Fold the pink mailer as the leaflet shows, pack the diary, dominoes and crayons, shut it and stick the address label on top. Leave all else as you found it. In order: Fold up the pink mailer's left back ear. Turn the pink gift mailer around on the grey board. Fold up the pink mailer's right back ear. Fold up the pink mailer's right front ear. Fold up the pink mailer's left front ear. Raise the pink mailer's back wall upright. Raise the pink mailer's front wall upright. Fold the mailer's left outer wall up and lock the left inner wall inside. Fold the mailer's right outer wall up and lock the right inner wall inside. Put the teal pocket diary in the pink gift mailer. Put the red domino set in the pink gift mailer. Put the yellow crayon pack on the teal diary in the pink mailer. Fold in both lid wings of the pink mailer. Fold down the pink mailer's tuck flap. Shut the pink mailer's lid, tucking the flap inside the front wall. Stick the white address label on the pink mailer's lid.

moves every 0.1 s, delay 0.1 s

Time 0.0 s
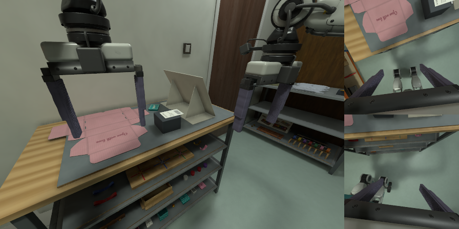C526 R561547331500600500594500535128e610495277 L464538313501600500594499535128e426485250 E479526

hold
R500498500 L500498500
R500494500e500494500 L500494500e500494500
R500487500e500487500 L500488500e500486500
R500482500e500481500 L500482500e500481500
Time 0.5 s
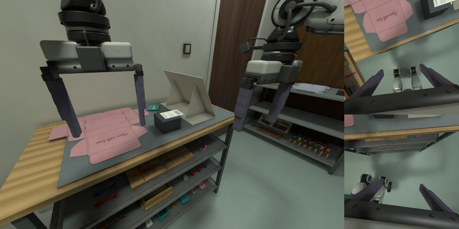C526 R561546331500600500594500535128e610496276 L464538313501600500594499535128e426486250 E479526

R500478500e499479500 L500477500e501480500
R500474500e498478500 L500474500e502479500
R500476500e499479500 L500476500e501479500
R500480500e500479500 L500479500e500480500
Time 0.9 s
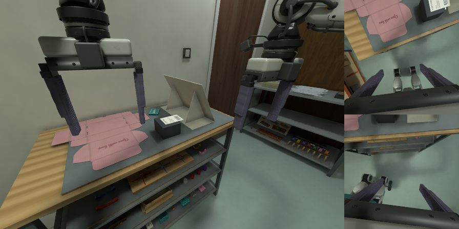C526 R561545331500600500594500535128e610496277 L464536313501600500594499535128e426486250 E479526

R500481500e500480500 L500481500e500480500
R500481500e501480500 L500482500e499480500
R500479500e500479500 L500479500e500479500
R500479500e500479500 L500478500e500479500
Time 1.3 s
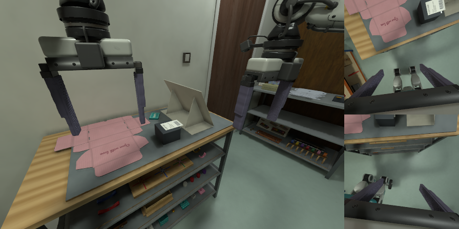C526 R561545331500600500594500535128e610496277 L464537313501600500594499535128e426486250 E479526

R500479500e500479500 L500479500e500479500
R500480500e501480500 L500481500e499479500
R500480500e501480500 L500480500e499479500
R500480500e500479500 L500479500e500479500
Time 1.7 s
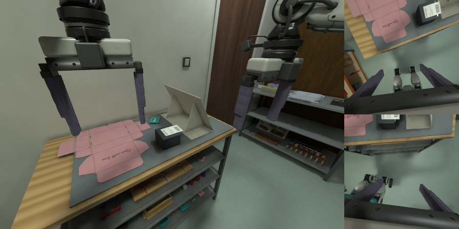C526 R561545331500600500594500535128e610496277 L464537313501600500594499535128e426486250 E479526

R500479500e500479500 L500479500e500479500
R500480500e500479500 L500480500e500479500
R500484500e501481500 L500484500e499480500
R500489500e502485500 L500489500e498484500
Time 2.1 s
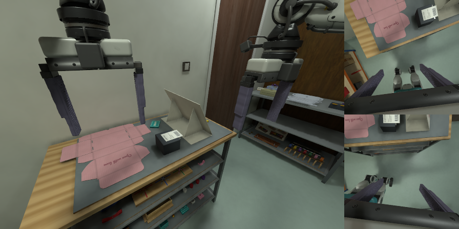C526 R561545331500600500594500535128e610496277 L464537313501600500594499535128e426486250 E479526

hold
hold
hold
hold
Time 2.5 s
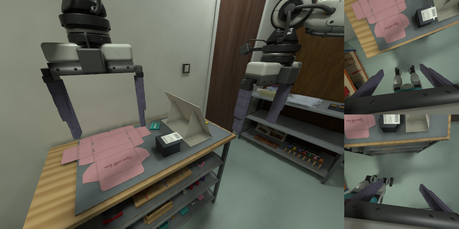C526 R561547331500600500594500535128e610495277 L464538313501600500594499535128e426485250 E479526

hold
E502502
E518514
E545535
E569554
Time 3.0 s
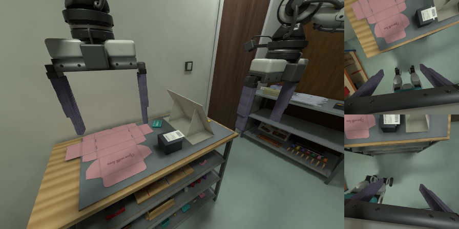C527 R565546329500600500595500532128e612494273 L468538315501600500595499532128e427484253 E482528

E576560
E560548
hold
hold
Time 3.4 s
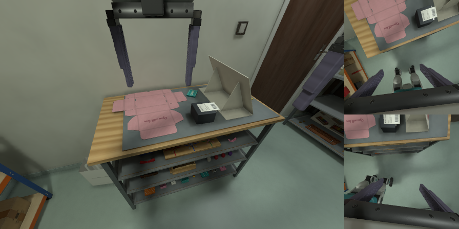C540 R591541309500600500600500504128e620490241 L493533322501600500600499503128e437479275 E498541

hold
hold
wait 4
R500500498500501501500
R500500496500501502500
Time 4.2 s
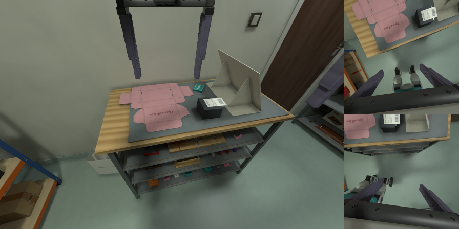C542 R593541306500600500600500501128e620489238 L496532323501600500600499500128e438479277 E500542

R500501494500502504500
R500501492499503506500e505505491
R499502489499504507500e506505488
R497502487499505509500e508509487
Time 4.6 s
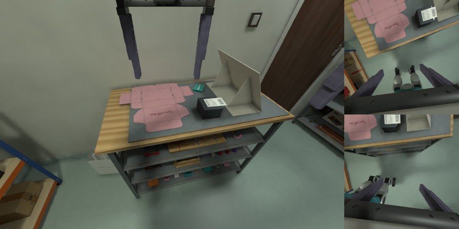C542 R593541303494600500600506497128e622491235 L496532323501600500600499500128e438479277 E500542

R496502486499505511500e510513486
R494503485498504512500e511516486
R491503484498504514500e511518486
R488502483497504515500e511520486
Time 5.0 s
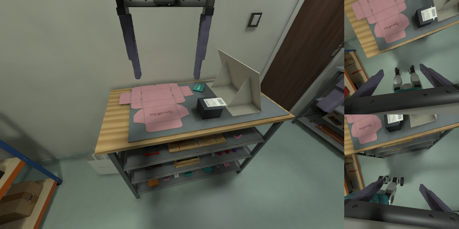C542 R591542297479598499597521490128e627497229 L496532323501600500600499500128e438479277 E500542

R484501482497503517500e512524487
R481501482496502518500e512527489
R477499482495500519500e511528492
R474496482495498521500e510530496
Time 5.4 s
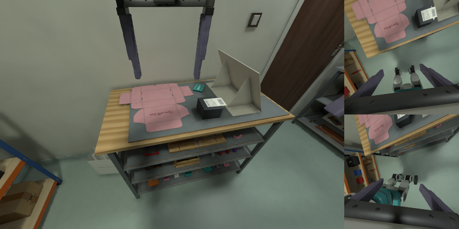C542 R584543290455589497588544484128e632508223 L496532323501600500600499500128e438479277 E500542

R471493481495496521500e510534498
R470491480494494521500e508533504
R470489480493492520500e506531511
R472488482493491518500e505531515
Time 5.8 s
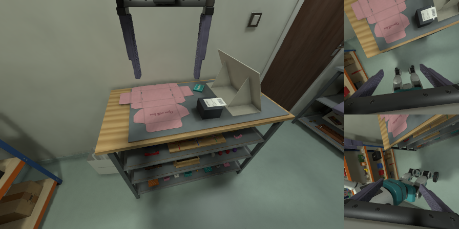C542 R572540282430570487571568484128e636522223 L496532323501600500600499500128e438479277 E500542

R475490485494490515500e504530520
R480494490496490511500e501528525
R484499498498491506500e499524528 Le500499499
R488505506499492501500e497518532
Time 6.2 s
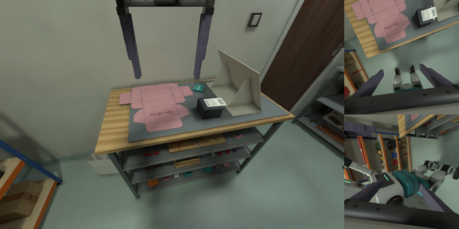C542 R561536275419551471556582487128e637534231 L496532323501600500600499500128e438479277 E500542

R490511514501494497500e495513534
R491517522503496493500e494506532
R493520526504498490500e492501532
R495520529505499487500e490497533
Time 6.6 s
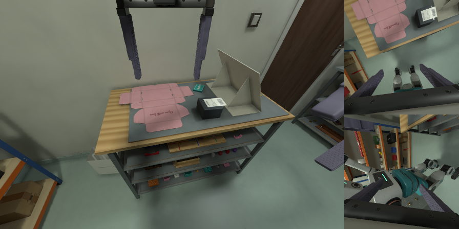C542 R557540281424554464560580493128e635540245 L496532323501600500600499500128e438478277 E500542

R496520530506499485500e490491531
R496518530507500484500e489486529
R498514530507500483500e488483526 Le499500500
R500512529507501483500e486480525
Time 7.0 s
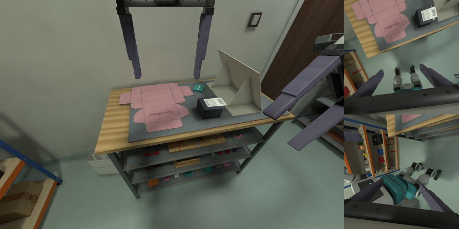C542 R555549293438572468576565500128e630537259 L496532323501600500600499500128e438478276 E500542

R502509528508501482500e487478520
R504506527508502482500e487476517
R506503525508502483500e487475514
R508500524508503484500e488477511
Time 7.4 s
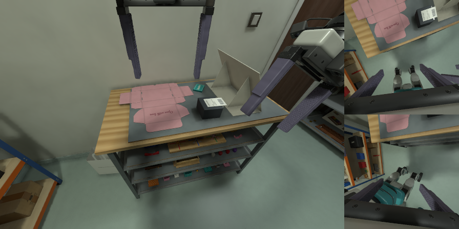C542 R555553306460589477590542505128e624527269 L496532323501600500600499500128e438478277 E500542

R509497523508503485500e488478509
R510496521508503486500e489478506
R510495518507503487500e490480504
R510493515506503488500e490482504
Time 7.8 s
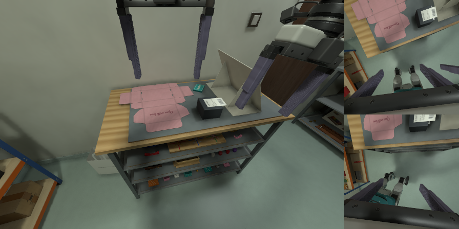C542 R559552316481597489598520505128e618517273 L496532323501600500600499500128e438479277 E500542

R509493513506503490500e492486503
R507494510505502492500e494488501
R506495508504502494500e495490500
R504496506503501496500e496492500
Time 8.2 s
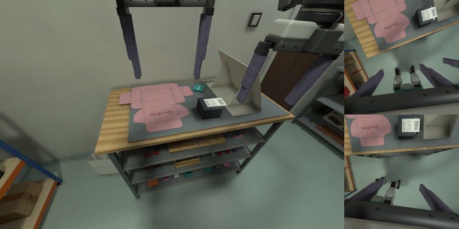C542 R563549321496600497600504502128e615511274 L496532323501600500600499500128e438479277 E500542

R502497503
R501499501500500499500
hold
hold
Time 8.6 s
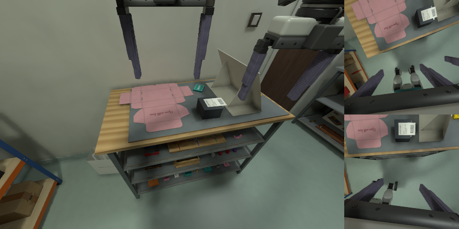C542 R564548323500600500600500501128e614508274 L496532323501600500600499500128e438479277 E500542

hold
B504500500
B515500500
B530500500
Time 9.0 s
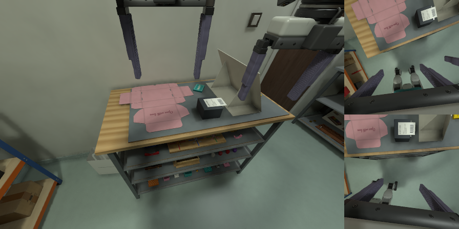C542 R564548323500600500600500501128e614509274 L496532323501600500600499500128e438479277 E500542

B543500500
B553500500
B558500500
B559500500
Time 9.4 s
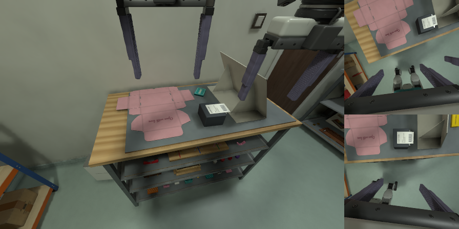C542 R564548323500600500600500501128e614509274 L496532323501600500600499500128e438478277 E500542

B556500499
B549500499
B538500500
B524500500
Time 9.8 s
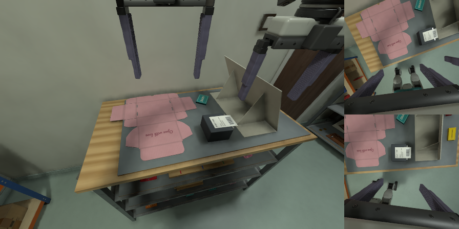C542 R564548323500600499600500501128e614508274 L496532323501600500600499500128e438478276 E500542

B509500501
B502500511
B504500528
R498500501 B509500545
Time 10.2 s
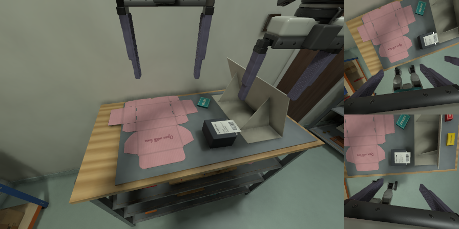C542 R564548323500600500600500501128e613509274 L496532323500600500600500500128e438479277 E500542

B513501556
L498501501 B514501560
B513501556
B510500546
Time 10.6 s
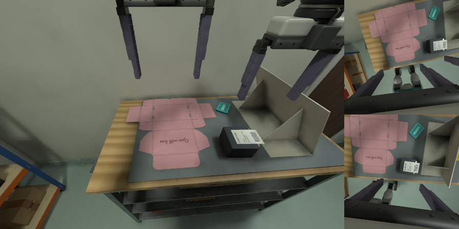C542 R564548323500600500600500501128e613508274 L496532323501600500600499500128e438478276 E500542

L501499500 B507500529
hold
R502500499 L502500499
hold
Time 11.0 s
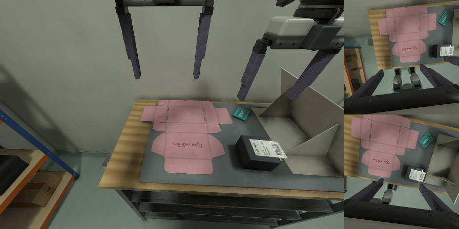C542 R564548323500600499600500501128e614508274 L496532323501600500600499500128e438478276 E500542

hold
hold
hold
hold
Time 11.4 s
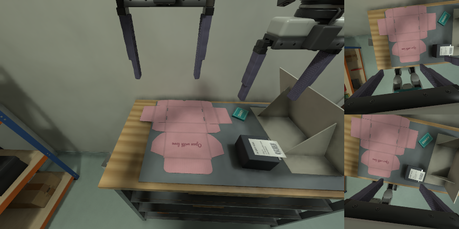C542 R564548323500600500600500501128e614509274 L496532323501600500600499500128e438479277 E500542

R501518511500500500460e500500500 L502520505499490499467
R503536522500501500460e499505504 L503540510498479498500
R504544527500501500460e498512509 L504549513497475497500
R504543527 L504547513497475496500
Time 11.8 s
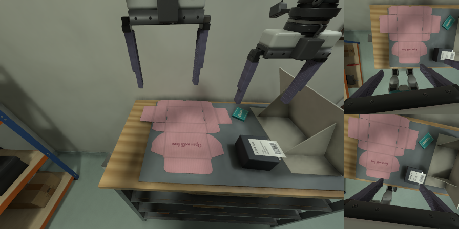C542 R565556328500600500600500500128e613509275 L497541325502600499599498516128e438481279 E500542

R503542526501501500500 L504546512497475497500
R502542526501501500460 L504546512497476497500
R503543527501501500460 L505547512497476497500e502514511
R504542526501501500460 L504547512498476497500e503513510
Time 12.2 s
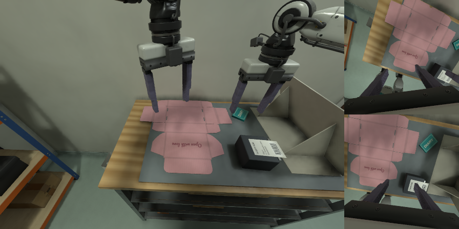C542 R566575339500600499600500499088e611517281 L499562330507600495586496551095e437487285 E500542

R504542526501501500460 L504546512498476497500e500519513
R503542526501501500460 L504546512498475497500e498524516
R503543526501501500460 L504546514498475497500e497528517
R503541526501501500460 L505546513497476497500e497530517
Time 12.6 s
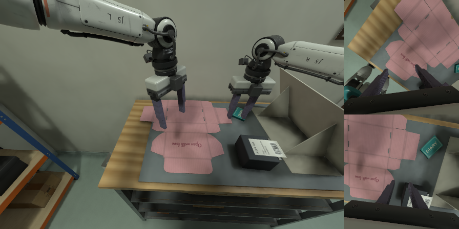C542 R567593351500600499600500497048e606524287 L501582335513599495561496579095e437495291 E500542

R503537523501501500460 L505546513497476497500e496533516
R502532520501501500460 L504546513498476497500e498531513
R502525516501500500476 L504541512498478497500e499529510
R501516511 L504535510498481498500e500526508
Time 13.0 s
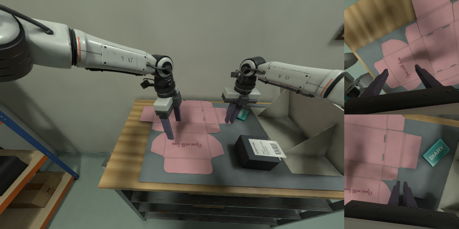C542 R569610361500600500600500496002e599533293 L503602341519598496528498596095e437509298 E500542

R501508505 L503526508499485498500e501517505
L502518505500490499500
R501500500 L500509502500495499500
L500503501
